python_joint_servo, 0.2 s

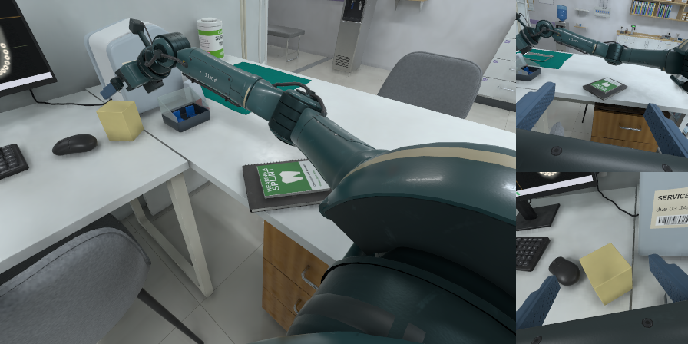R joints 77 37 -56 58 -110 46 -3, 761 -297 952, 83 26 -49, 29 -96 -1, 110. L joints 29 38 -10 132 -70 62 -33, 341 63 1022, 5 -100 -7, -99 -4 -11, 110. Torso joints 249. Camera 87 -63 1187, 52 -57 -64, -74 -67 0
right.servo_j([1.349, 0.654, -0.977, 1.017, -1.919, 0.798, -0.055])
right.gripper.move(0.110)
left.servo_j([0.501, 0.657, -0.172, 2.305, -1.221, 1.075, -0.583])
left.gripper.move(0.110)
torso.move(0.249)

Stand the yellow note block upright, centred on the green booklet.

right.servo_j([1.361, 0.653, -0.980, 1.014, -1.915, 0.805, -0.056])
left.servo_j([0.523, 0.659, -0.174, 2.304, -1.219, 1.075, -0.565])
torso.move(0.225)
